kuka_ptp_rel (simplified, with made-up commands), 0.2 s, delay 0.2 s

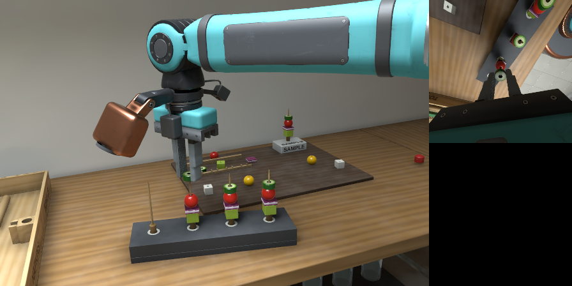R joints -53 4 88 0 88 -87, 450 508 153, 0 0 -100, -65 -76 0, 24. Base. Camera -182 475 419, 95 -3 -32, -4 -100 -5

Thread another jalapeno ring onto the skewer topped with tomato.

PTP_REL {A1 -0.01, A2 -0.02, A3 1.12, A4 0.00, A5 -1.10, A6 0.01}
GRIP(21.9)
